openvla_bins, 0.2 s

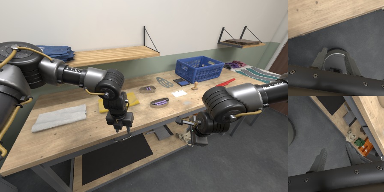R 218 188 555, 0 51 86, 12 -86 50, 50. L -104 170 581, 1 74 68, 99 7 -9, 46. Base. Head 6 34. Camera 733, 0 -82 -57

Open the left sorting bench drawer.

128 128 128 128 128 128 117 128 128 128 128 128 128 108 112 127 153 128 128
